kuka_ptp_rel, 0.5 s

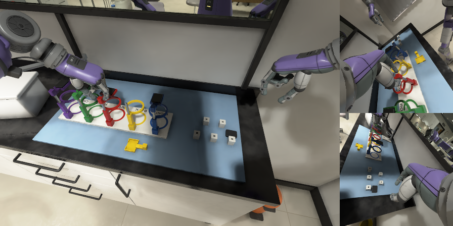R joints 86 102 -72 120 105 -54 -18, 349 -372 205, 0 0 -100, 84 54 0, 17, tips 15 24 124, 15 70 126, 6 44 74, -10 40 66. L joints 97 41 -85 79 118 -71 -72, 506 115 161, 11 -2 -99, 22 97 1, 11, tips 12 -29 124, 16 -66 125, 7 -44 64, -10 -42 57. Torso joints 519. Base. Head -14 49. Camera 103 -18 497, 64 -15 -75, -23 -97 0

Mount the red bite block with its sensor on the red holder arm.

R: PTP_REL {A1 0.14, A2 0.12, A3 0.17, A4 0.12, A5 0.08, A6 -0.09, A7 0.03}
L: PTP_REL {A1 0.13, A2 -3.95, A3 2.38, A4 -5.15, A5 0.16, A6 -0.98, A7 -18.51}
L: GRIP(38.2)
L: SET_thumb({thumb_x 2.1, thumb_y 15.9, thumb_z 1.0})
L: SET_index({index_x -0.2, index_y -16.7, index_z 1.0})
L: SET_middle({middle_x -0.2, middle_y 0.8, middle_z 7.6})
L: SET_ring({ring_x 0.0, ring_y 0.7, ring_z 6.0})
